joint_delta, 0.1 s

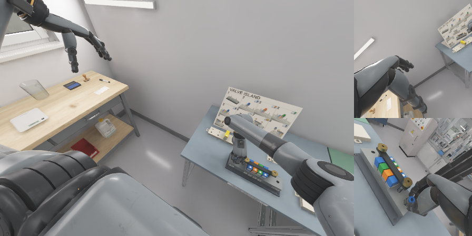R joints 68 16 -82 50 94 -102 -155, 542 -100 74, 1 0 -100, -92 -38 -1, 16, tips 17 31 124, 25 64 125, 6 62 125, -13 40 67. L joints -40 75 85 120 101 -98 11, 329 510 552, 0 0 -100, -100 0 0, 96, tips 17 13 122, 29 -106 123, 6 -107 125, -18 -107 121. Torso joints 817. Base. Camera 118 41 721, 58 35 -73, 51 -86 0

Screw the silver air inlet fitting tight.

R484536553484585547685484t501512496i499493497m500495497r500500498 L501502503499502497501500 T499 B500500500
